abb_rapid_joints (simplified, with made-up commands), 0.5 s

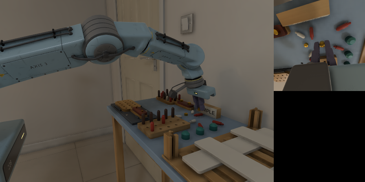R joints 17 73 43 44 -65 70 -7, 812 -53 56, 26 0 -97, 2 -100 1, 13. Torso joints 500. Base. Camera 342 -554 278, 38 90 -23, 92 -40 -4
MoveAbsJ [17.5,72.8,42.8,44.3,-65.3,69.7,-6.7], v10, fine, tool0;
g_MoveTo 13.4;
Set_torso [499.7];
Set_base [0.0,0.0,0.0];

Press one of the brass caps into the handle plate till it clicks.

MoveAbsJ [23.2,57.7,44.1,77.9,-66.5,56.3,17.2], v300, fine, tool0;
g_MoveTo 0.0;
Set_base [0.0,-0.1,0.0];
